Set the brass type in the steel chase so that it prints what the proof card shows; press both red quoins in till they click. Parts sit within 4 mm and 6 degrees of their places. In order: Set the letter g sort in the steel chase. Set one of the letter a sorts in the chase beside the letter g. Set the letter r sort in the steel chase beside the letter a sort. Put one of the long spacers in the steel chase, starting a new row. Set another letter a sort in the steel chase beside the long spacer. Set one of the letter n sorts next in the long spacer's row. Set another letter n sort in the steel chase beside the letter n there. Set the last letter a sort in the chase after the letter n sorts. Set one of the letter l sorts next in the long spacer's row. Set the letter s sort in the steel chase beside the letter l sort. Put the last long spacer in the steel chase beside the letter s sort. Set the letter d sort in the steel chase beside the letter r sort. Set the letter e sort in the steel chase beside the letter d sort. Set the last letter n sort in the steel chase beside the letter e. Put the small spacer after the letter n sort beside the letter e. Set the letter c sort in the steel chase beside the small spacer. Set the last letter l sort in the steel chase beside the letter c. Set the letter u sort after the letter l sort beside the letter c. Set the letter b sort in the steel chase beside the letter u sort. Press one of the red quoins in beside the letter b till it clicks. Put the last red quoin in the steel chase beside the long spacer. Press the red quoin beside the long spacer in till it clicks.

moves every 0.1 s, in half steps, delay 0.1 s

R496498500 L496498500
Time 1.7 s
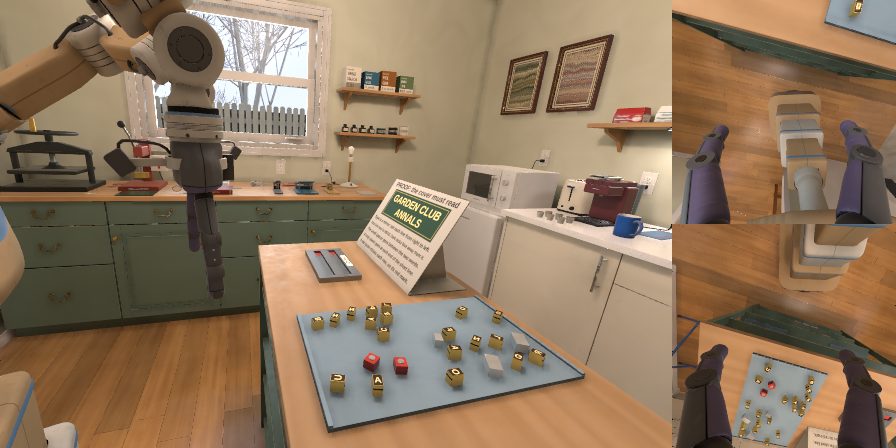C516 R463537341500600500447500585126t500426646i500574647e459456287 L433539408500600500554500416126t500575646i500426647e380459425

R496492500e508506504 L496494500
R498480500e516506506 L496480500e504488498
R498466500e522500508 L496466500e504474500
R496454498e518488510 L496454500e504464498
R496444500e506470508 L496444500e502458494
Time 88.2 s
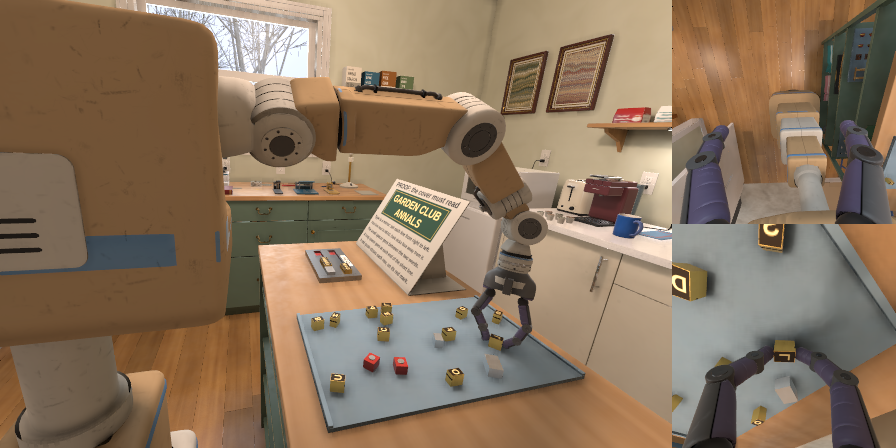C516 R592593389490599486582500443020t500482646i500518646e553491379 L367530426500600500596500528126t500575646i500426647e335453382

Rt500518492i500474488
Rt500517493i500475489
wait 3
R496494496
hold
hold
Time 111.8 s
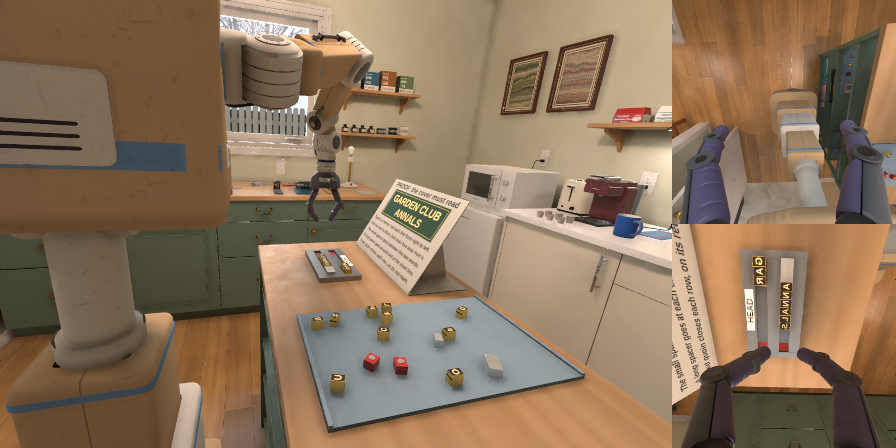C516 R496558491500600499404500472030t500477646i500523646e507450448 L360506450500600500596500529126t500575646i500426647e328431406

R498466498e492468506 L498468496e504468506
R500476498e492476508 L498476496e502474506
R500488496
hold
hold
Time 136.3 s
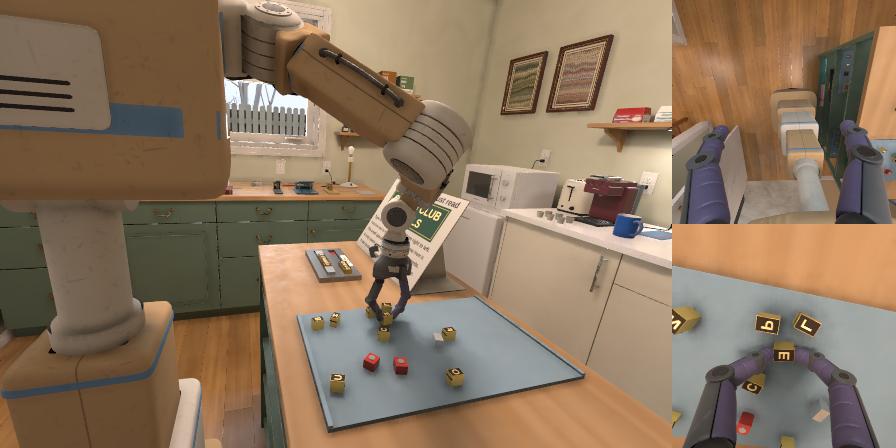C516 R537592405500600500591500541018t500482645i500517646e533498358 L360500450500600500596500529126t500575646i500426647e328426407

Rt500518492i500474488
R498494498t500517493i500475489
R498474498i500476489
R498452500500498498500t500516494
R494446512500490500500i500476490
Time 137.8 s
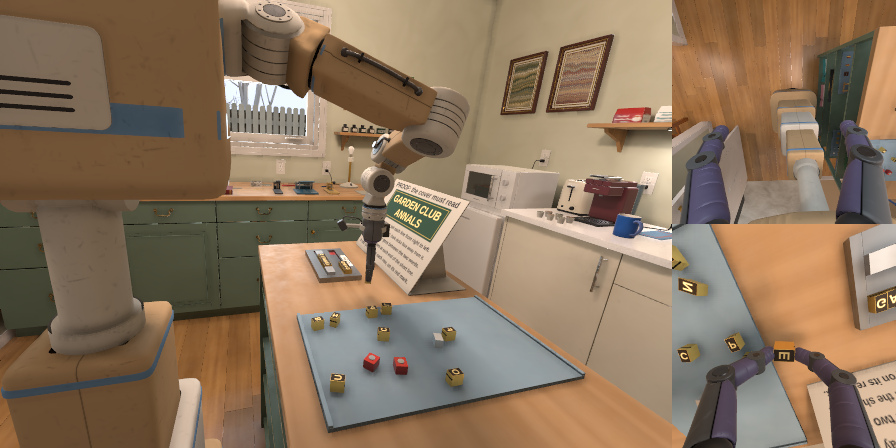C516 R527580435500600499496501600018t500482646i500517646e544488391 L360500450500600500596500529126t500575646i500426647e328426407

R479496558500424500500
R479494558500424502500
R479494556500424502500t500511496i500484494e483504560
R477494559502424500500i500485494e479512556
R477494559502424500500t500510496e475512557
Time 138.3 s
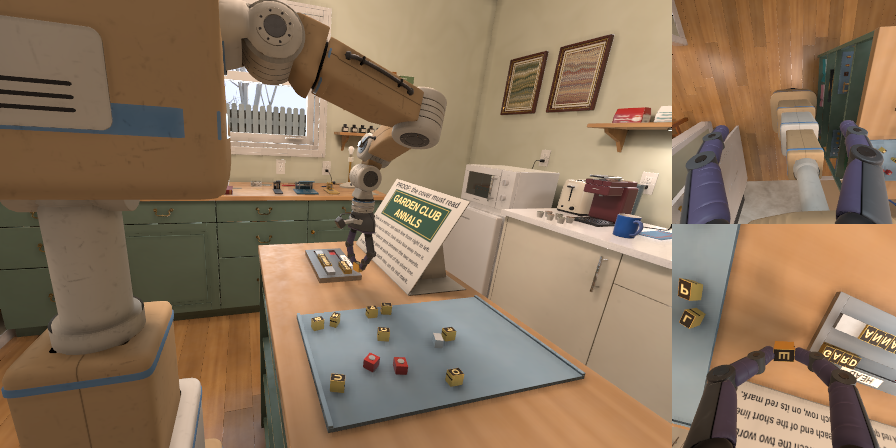C516 R522580452501600499430501572019t500482646i500517646e540487409 L360500450500600500596500529126t500575646i500426647e328426407

R477496559500424500500i500486495e471514555
R479496558502424500500e469510555
R477494559502424500500e467510553
R477494561502424500500e463510555
R477498559502430500500e459512555
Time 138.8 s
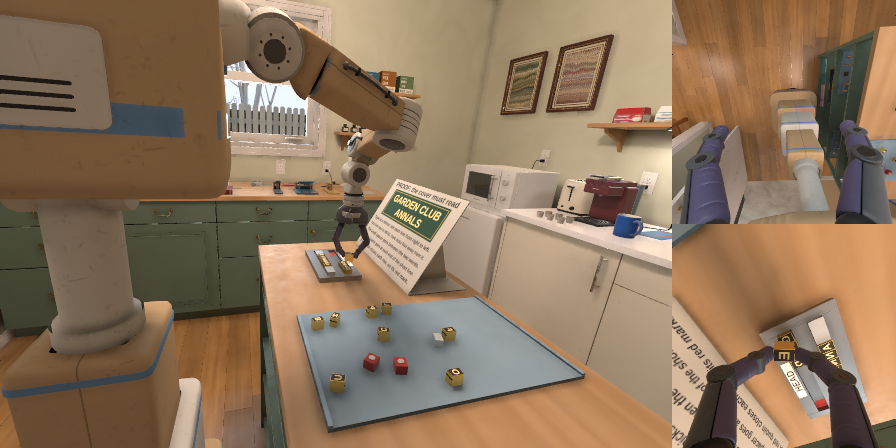C516 R516580469500600500400500508019t500482646i500518646e532490423 L360500450500600500596500529126t500575646i500426647e327426407

R477502559502436500500
R479510554502456498500
R481520546502476498500
R489532528
R496536508
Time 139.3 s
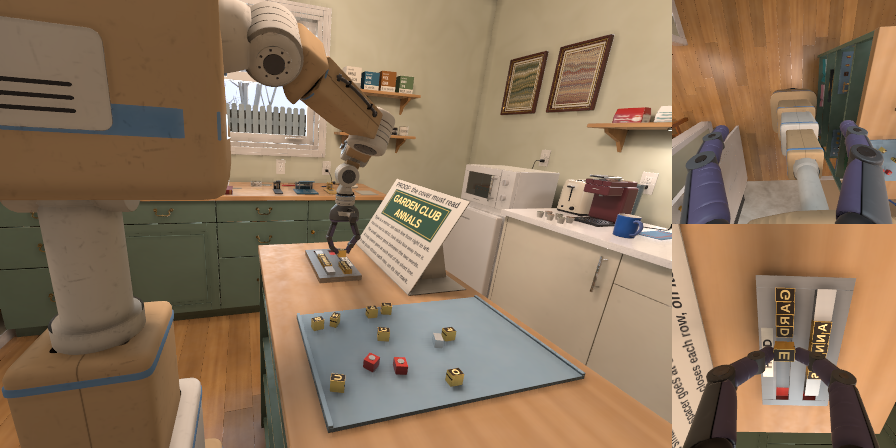C516 R512587483500600500404500472019t500482646i500518646e520494435 L360500450500600500596500529126t500575646i500426647e328426407

R498524496502500498500
hold
R498496496
hold
R498496496500500500500
hold
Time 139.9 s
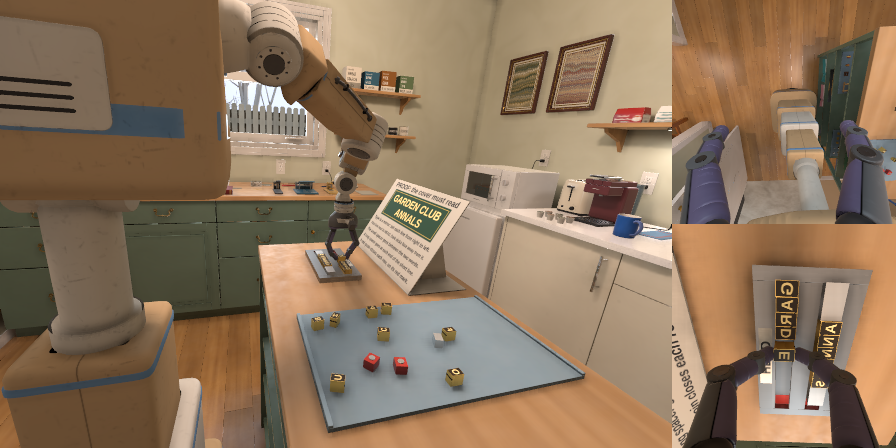C516 R512589483501600501404501472019t500482646i500518646e518496435 L360500450500600500596500529126t500575646i500426647e328426407

R498498494
R500502492
R500504492
R500504494
R498506494
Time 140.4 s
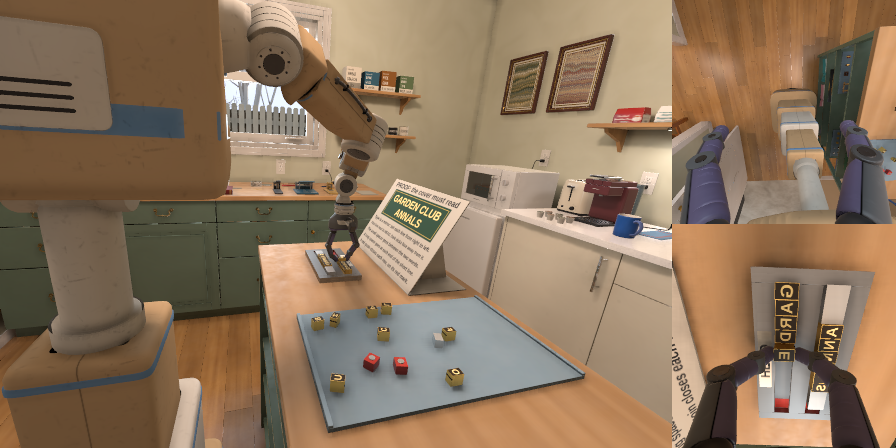C516 R512591482501600501404501472019t500482646i500518646e518496434 L360500450500600500596500529126t500575646i500426647e328426407

R500504492
R500500490
R500496494500500500500
hold
hold
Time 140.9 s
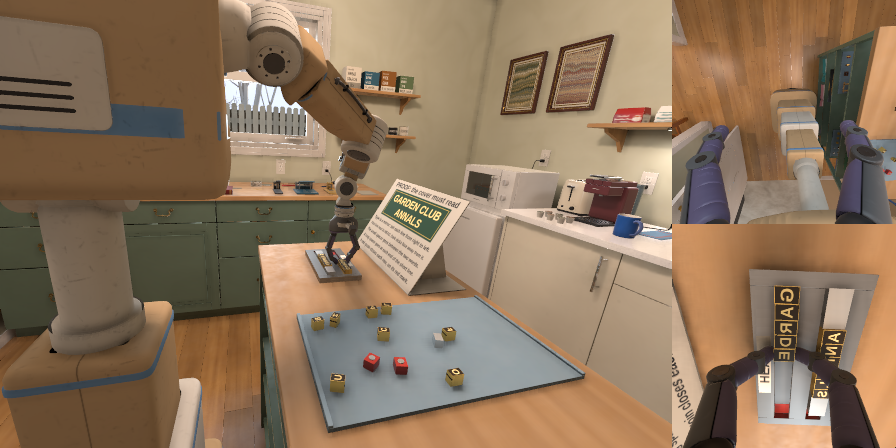C516 R512592482501600500404501472019t500482646i500518646e518497434 L360500450500600500596500529126t500575646i500426647e328426407

hold
R498496496t500505499i500493498
Rt500501500i500499500
Rt500498500i500502500
R498490496t500496500i500504500
R498474494t500494500i500506500
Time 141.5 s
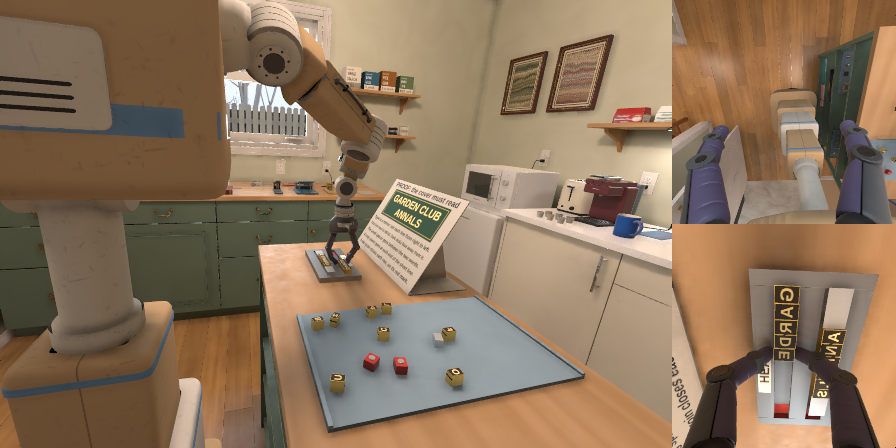C516 R512591482501600500404501472025t500479646i500521647e518497434 L360500450500600500596500529126t500575646i500426647e328426407

R498456488500498500500t500495500
R497452456500492500500
R494458416500484502500
R494474390500470502500
R493488376498458500500
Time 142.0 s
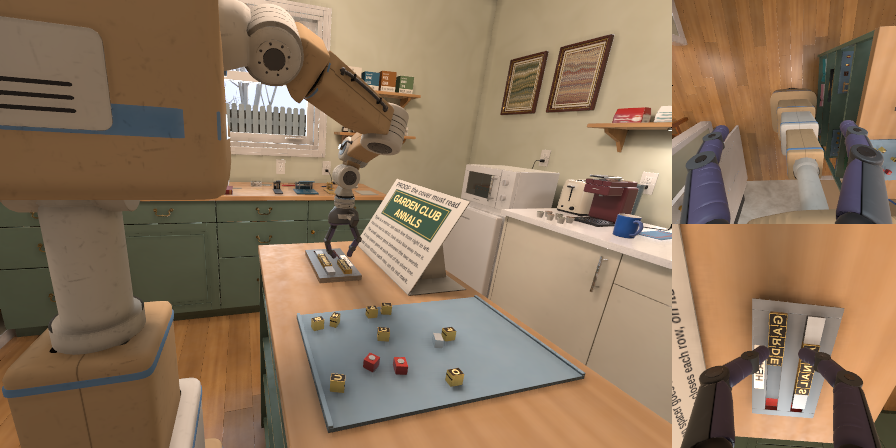C516 R511582466501600501409502459033t500475646i500525647e533489423 L360500450500600499596500529126t500575646i500426647e328426407

R491496376498452502500
R491498376498448502500
R491498372498448502500
R491498372498448502500
R491496372498448502500
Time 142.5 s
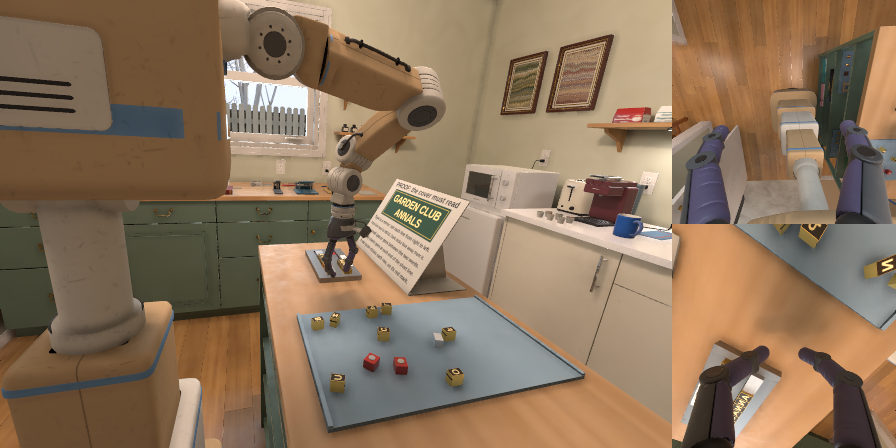C516 R509582433501600501437501422033t500475646i500525647e543474411 L360500450500600499596500529126t500575646i500426647e328426407

R491496376498452502500
R491500384498462502500
R492502394500474502500
R496504418500486502500
R499506452500496500500
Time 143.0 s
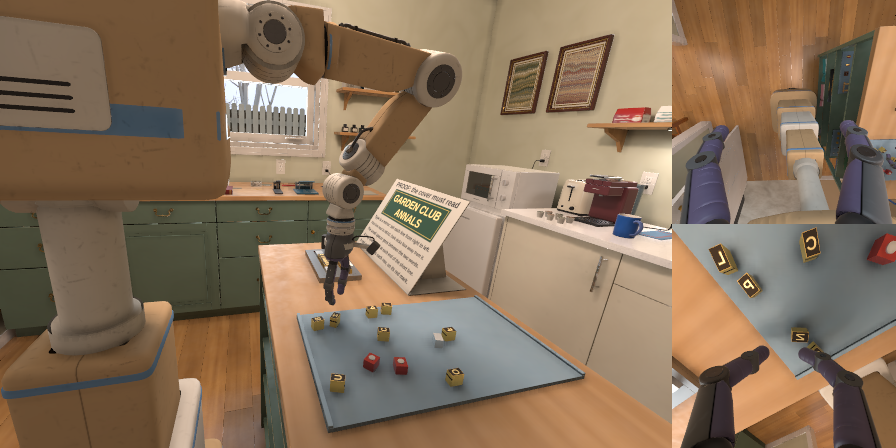C516 R508583404500600500464500407033t500475646i500525647e545468408 L360500450500600500596500529126t500575646i500426647e328426407

R497506474
hold
hold
hold
hold
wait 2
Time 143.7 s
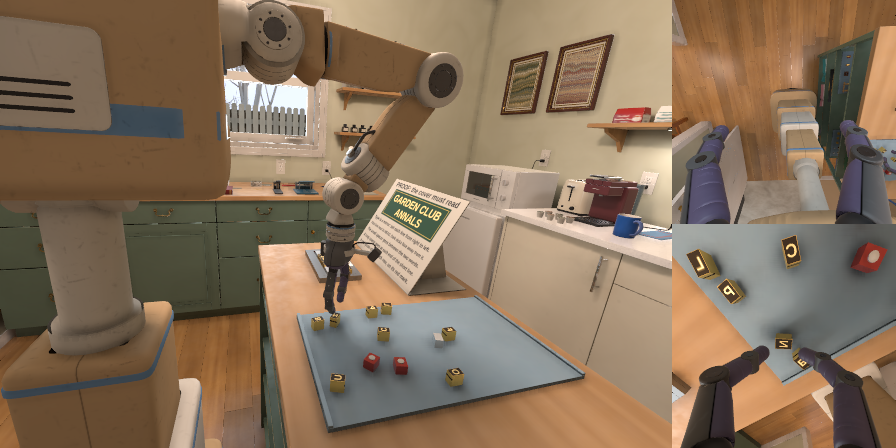C516 R508584401500600500464500407033t500475646i500525647e545469407 L360500450500600500596500529126t500575646i500426647e328426407

R498498498
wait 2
R498512498
R498526498
R500530498
R500528498t500505500i500495500
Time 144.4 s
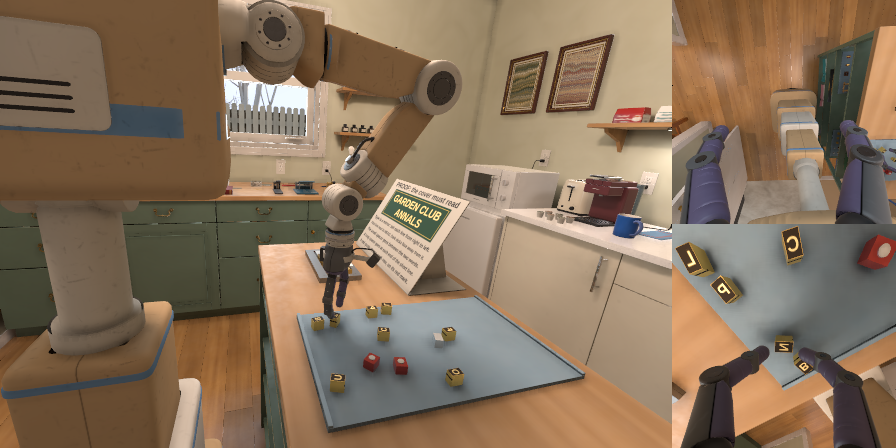C516 R508589402500600500464500407033t500475646i500525647e544474406 L360500450500600500596500529126t500575646i500426647e328426407

R498520496
R498512498t500505500i500495500
R500504498t500501500i500498500
Rt500508497i500488496
Rt500516494i500477491
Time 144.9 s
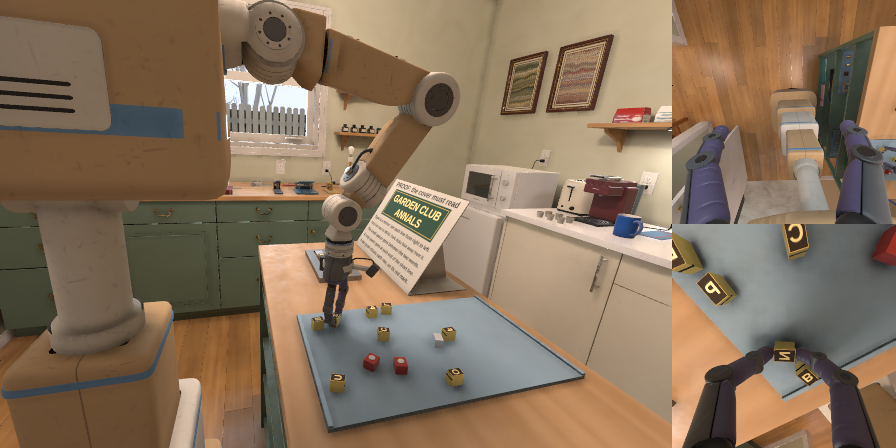C516 R508593402500600500464500407022t500481646i500519646e544477406 L360500450500600500596500529126t500575646i500426647e328426407

Rt500520492i500472487
Ri500474488
Rt500517493i500475489
R498494496t500515494i500478490
R498476496t500514495i500479492
R500456502500502500500t500513495i500480492
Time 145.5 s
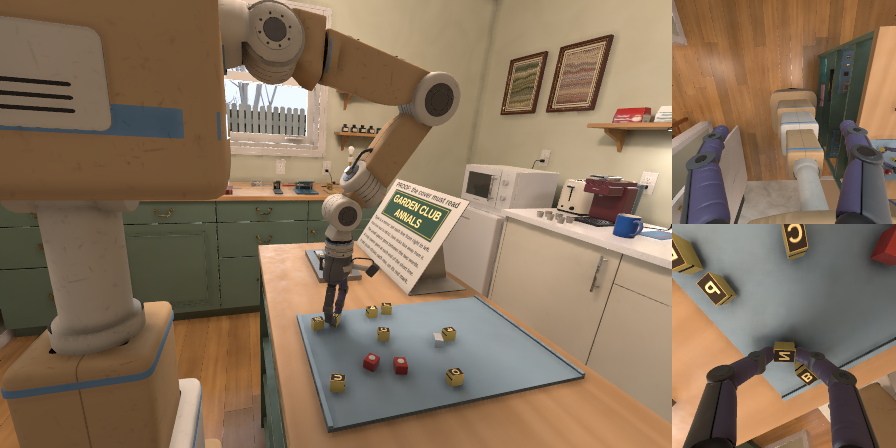C516 R507591401500600500464500407018t500483645i500517646e544476406 L360500450500600500596500529126t500575646i500426647e328426407

R501444532500506500500i500481492
R501444564500510500500t500512496i500482493
R502462594500522500500t500511496
R504484610500536500500i500483494
R505494616500544500500t500511496i500484494
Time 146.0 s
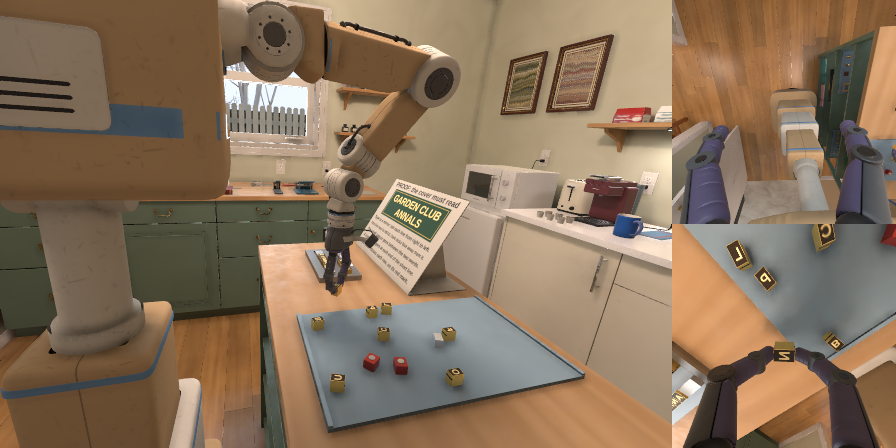C516 R508580421500600500449500414018t500482646i500518646e544468410 L360500450500600500596500529126t500575646i500426647e328426407

R505496620500546500500t500510496i500485494
R503496618500548498500
R503496618500548498500i500486495
R503496620500548498500t500509497e461564547
R503496622502548498500
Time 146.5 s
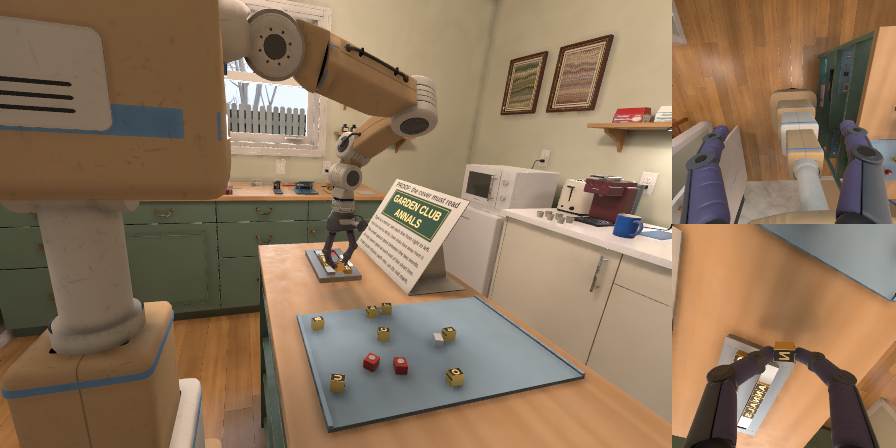C516 R510580458499600500414499449019t500482646i500518646e538484417 L360500450500600500596500529126t500575646i500426647e328426407

R503498620502542498500
R503502616500536498500e428536578
R500514606502524498500e418524582
R502528590502512498500i500487495e412518576
R503536550502504496500
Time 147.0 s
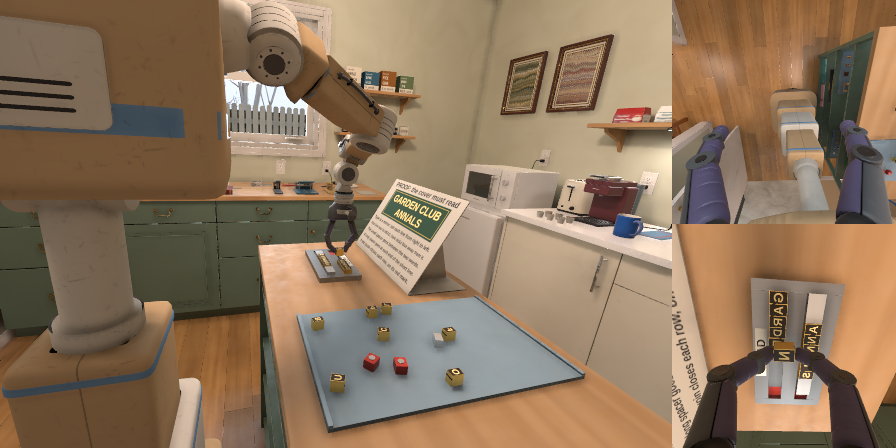C516 R510584484498600499404498472019t500482646i500518646e518493437 L360500450500600500596500529126t500575646i500426647e327426407

R502534516t500509497
R502522500
hold
hold
R500496496
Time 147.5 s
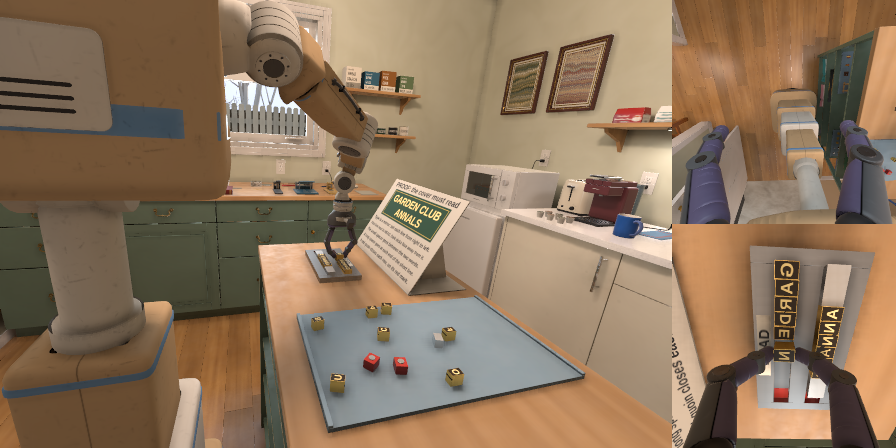C516 R510589487500600500404500472019t500482646i500518646e513495439 L360500450500600500596500529126t500575646i500426647e328426407

hold
hold
R498494494
hold
hold
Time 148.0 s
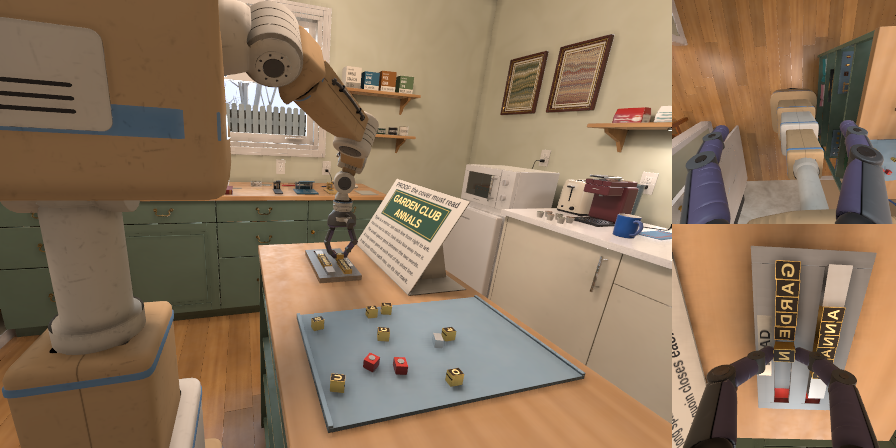C516 R510589487500600500404500472019t500482646i500518646e514495439 L360500450500600500596500529126t500575646i500426647e328426407

hold
R498496494
R498500492500500498500t500508497i500488496
R500502490
R500502492
R500504492
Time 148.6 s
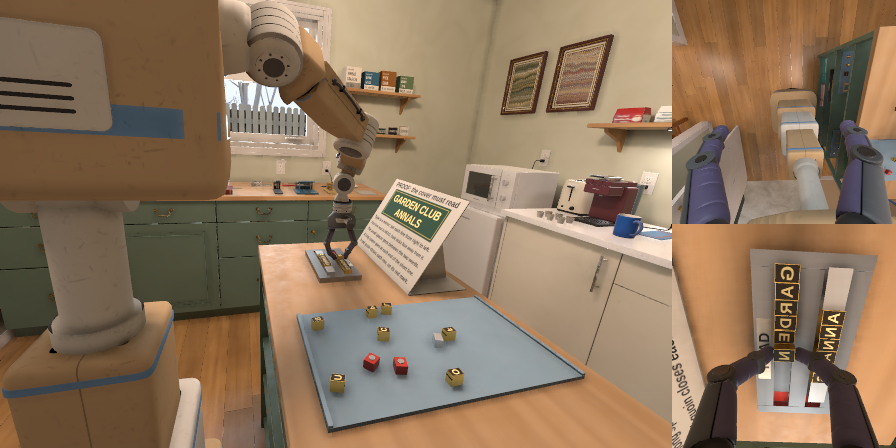C516 R511590486501600500404501472019t500482646i500518646e514496439 L360500450500600500596500529126t500575646i500426647e328426407

R498506492
R498504492
R500498492
hold
hold
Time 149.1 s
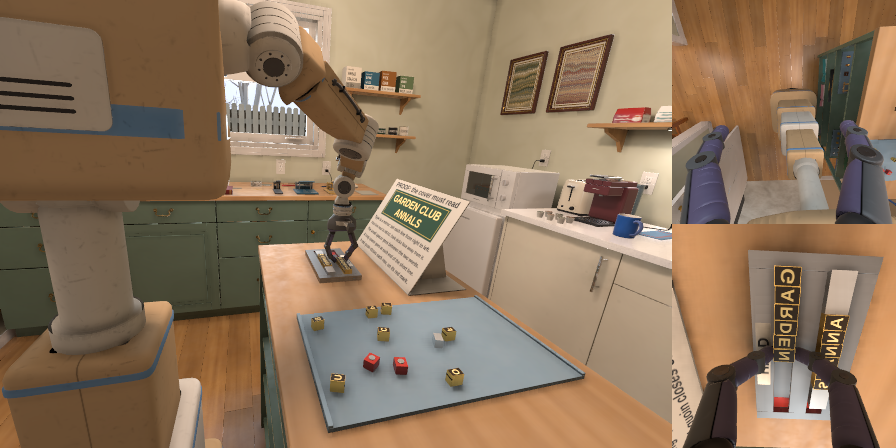C516 R511592485501600500404501472019t500482646i500518646e514496438 L360500450500600500596500529126t500575646i500426647e328426407

R498498494t500506498i500491497
Rt500502499i500497499
R498496494t500499500i500501500
R498492494t500497500i500503500
R498472494t500495500i500505500
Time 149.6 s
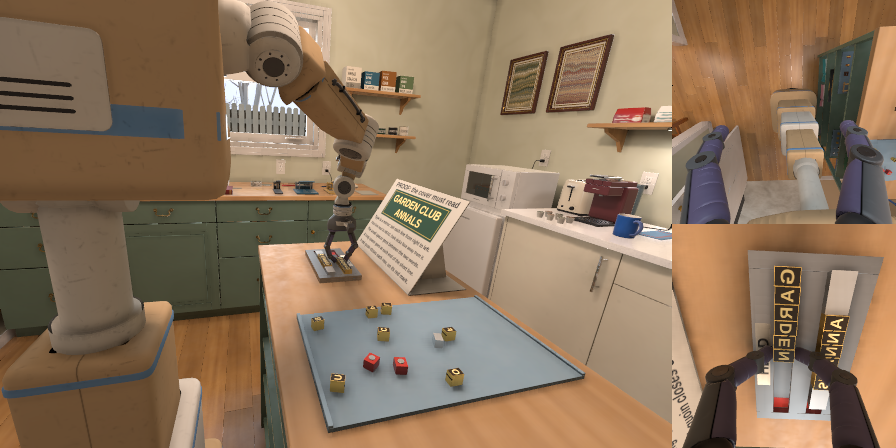C516 R511592485501600500404501472023t500480646i500519647e514496438 L360500450500600500596500529126t500575646i500426647e328426407

R502454488500502500500t500494500i500506500
R521450456500512500500t500496500i500504500
R538458421500526500500
R550474399500546500500
R556488387500564502500
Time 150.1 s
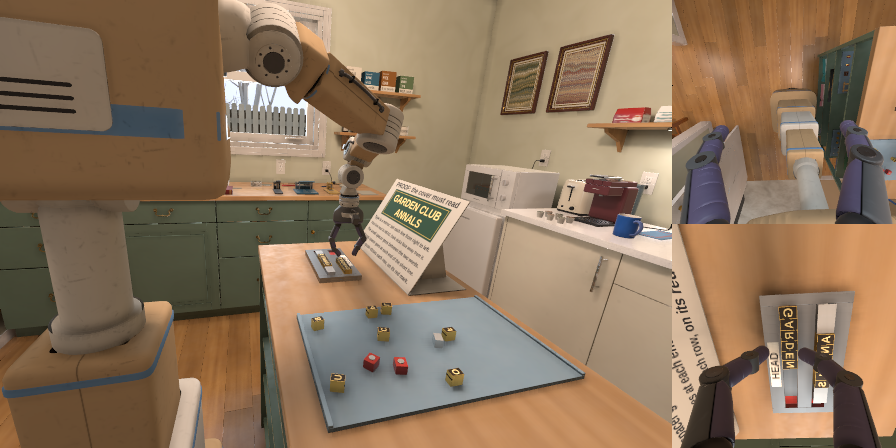C516 R518582471502600500400502491033t500475646i500524646e531489425 L360500450500600500596500529126t500575646i500426647e328426407

R558496385500572502500
R556496389500574502500
R556496387500576502500
R554496387500574502500
R554496385500574502500
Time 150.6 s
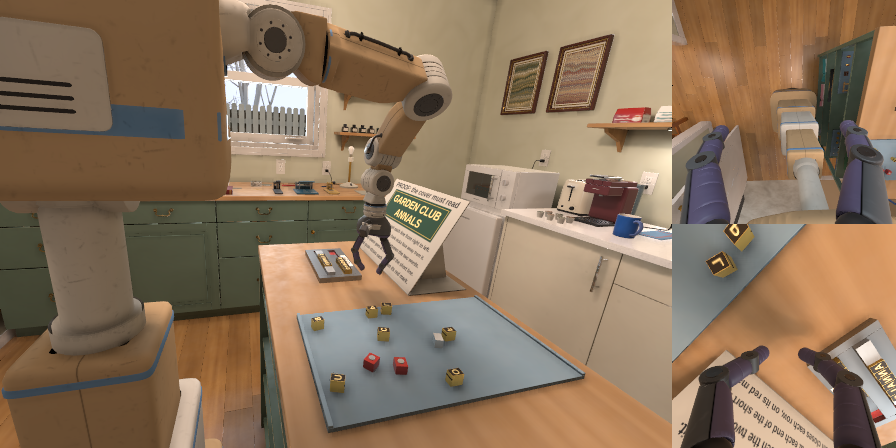C516 R534582441501600499418501557033t500475646i500524646e544467411 L360500450500600500596500529126t500575646i500426647e328426407

R556496387502574502500
R558496387502576502500
R558496387502574502500
R556496387500572502500
R556496389500570500500
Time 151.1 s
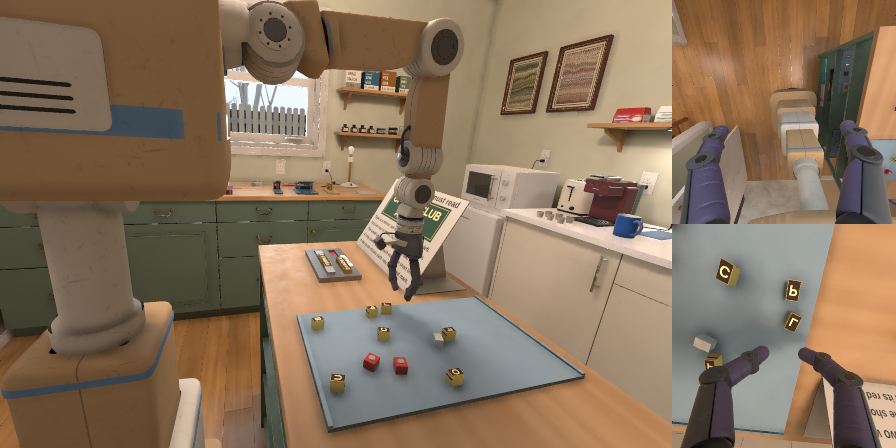C516 R549582410500600499475500597033t500475646i500524646e544455409 L360500450500600500596500529126t500575646i500426647e328426407

R554498395502556500500
R546502405502538500500
R534506427500520498500
R521510454
R510506478
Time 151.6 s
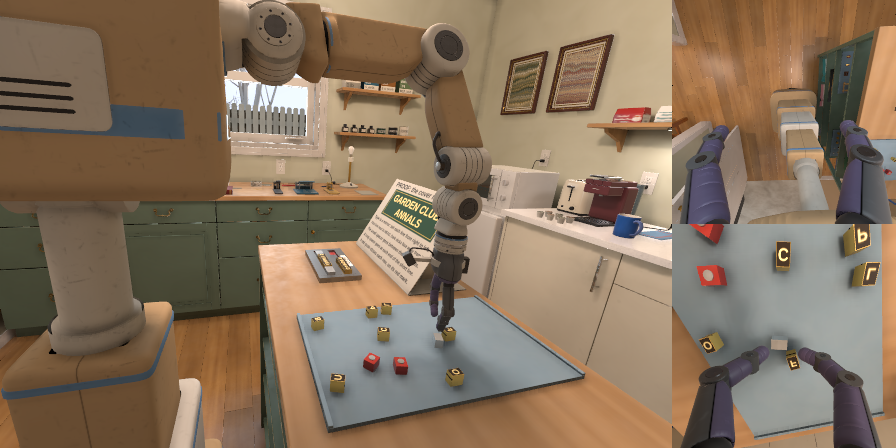C516 R561584388500600499506501600033t500475646i500524646e545462406 L360500450500600500596500529126t500575646i500426647e328426407

hold
R498498498502500500500
hold
hold
hold
